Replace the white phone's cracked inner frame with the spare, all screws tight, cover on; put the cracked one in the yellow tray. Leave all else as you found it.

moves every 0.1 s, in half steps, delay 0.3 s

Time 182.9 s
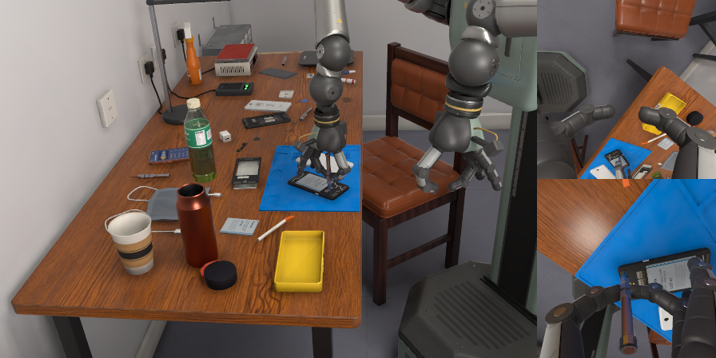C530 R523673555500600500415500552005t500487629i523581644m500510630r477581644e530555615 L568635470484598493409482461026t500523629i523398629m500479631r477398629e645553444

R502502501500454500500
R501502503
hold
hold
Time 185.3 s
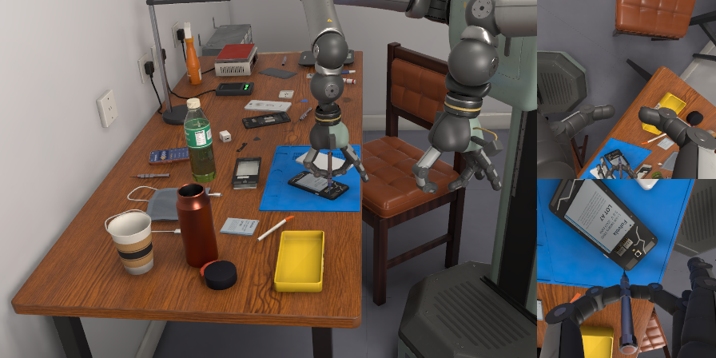C530 R524672554500600500599500487005t500487629i523581644m500510630r477581644e523572623 L568635470484598493409483461026t500523629i523398629m500479631r477398629e645553444

R498498503500618500500e502494492
R499498502500618500500e499504497
R496498502500618500500e500498500
R498498503500618500500
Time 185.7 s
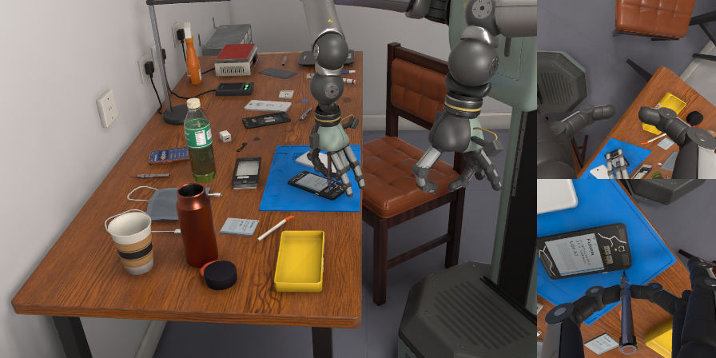C530 R524672554499600500541500409005t500487629i523581644m500510630r477581644e523572622 L568635470484598493409482461026t500523629i523398629m500479631r477398629e645553444

R498498503499618502500e501498498
R500500504500618500500e500498500
R500498504500618500500
R500498504500610500500e495520504
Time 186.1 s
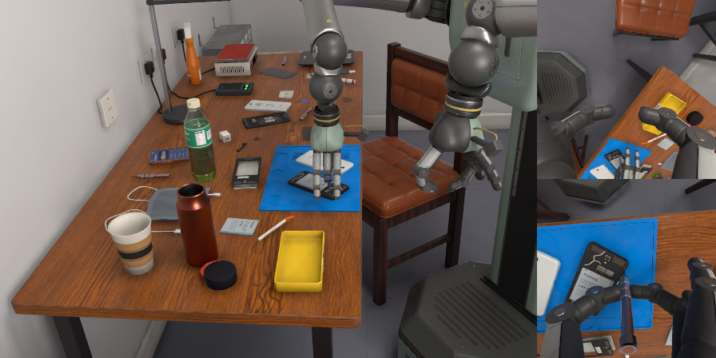C530 R523672554499600500466500406005t500487629i523581644m500510630r477581644e523572622 L568635470484598493409483461026t500523629i523398629m500479631r477398629e645553444

R501500505500568500500
R501498503500526500500
hold
hold
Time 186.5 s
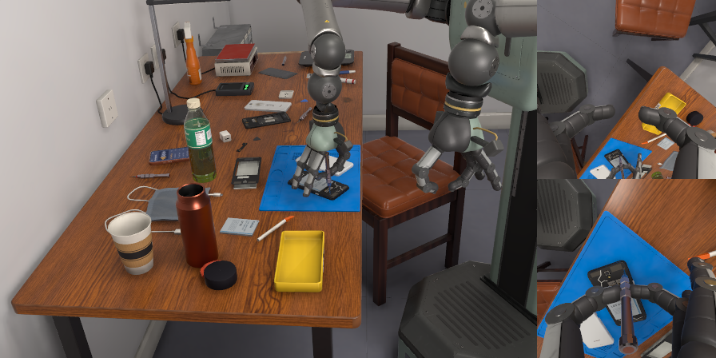C530 R523672555500600500412500453005t500487629i523581644m500510630r477581644e523574623 L568635470484598493409483461026t500523629i523398629m500479631r477398629e645553444

hold
hold
hold
hold
